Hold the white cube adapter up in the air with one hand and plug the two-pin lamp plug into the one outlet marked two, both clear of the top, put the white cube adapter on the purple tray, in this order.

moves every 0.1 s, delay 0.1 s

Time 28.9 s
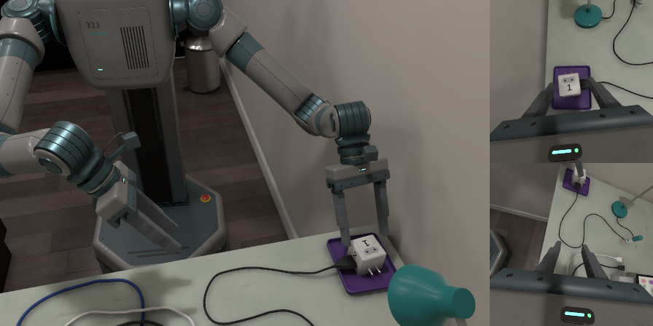C541 R470657383558581496522480405052e366635430 L568675401518581445405500468084e555668509

L446465502488501497500
L452475500491501498500e497501496
R499499501 L467485499e498499496
hold
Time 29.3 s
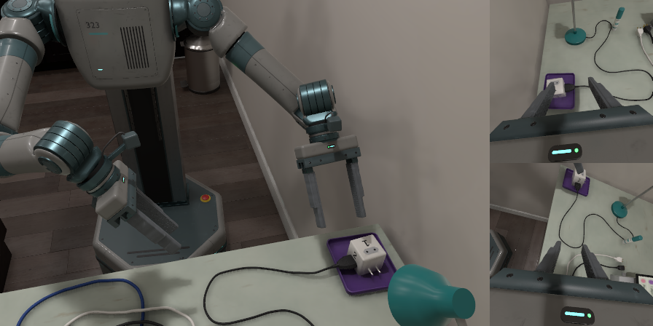C541 R470657383558581496522480405052e366635430 L553664402521573435405500469084e555668509

hold
L496498501499500500500
L498498501
hold
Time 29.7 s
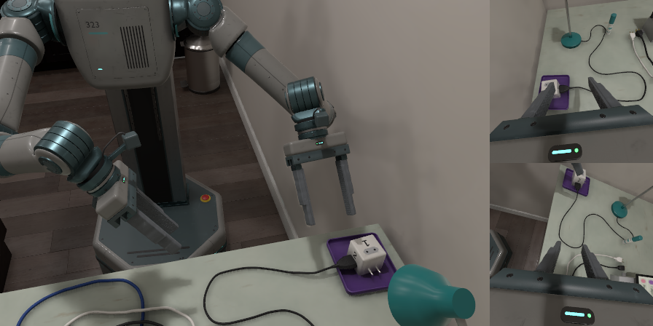C541 R470657383558581496522480405052e366635430 L550663401521572434405499469084e555668509

hold
hold
hold
hold
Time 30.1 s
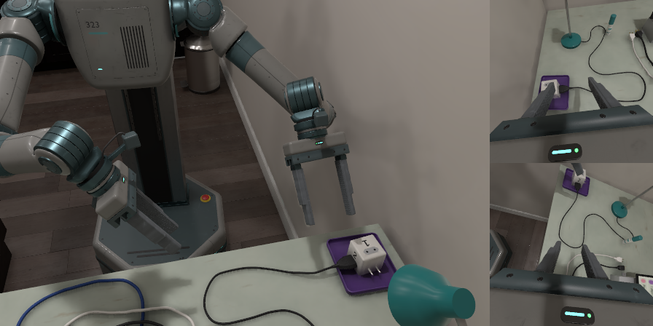C541 R470657383558581496522480405052e366635430 L550663401521572434405499469084e555668509

hold
hold
hold
hold
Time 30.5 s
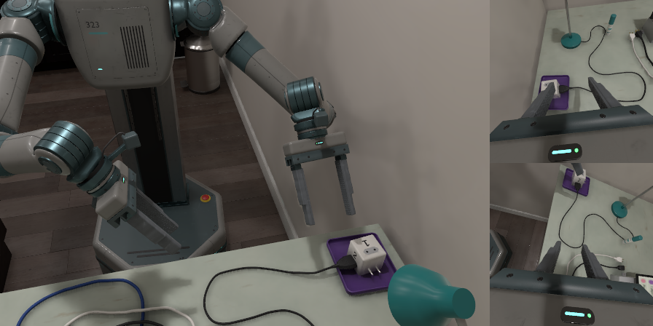C541 R470657383558581496522480405052e366635430 L550663401521572434405499469084e555668509

done
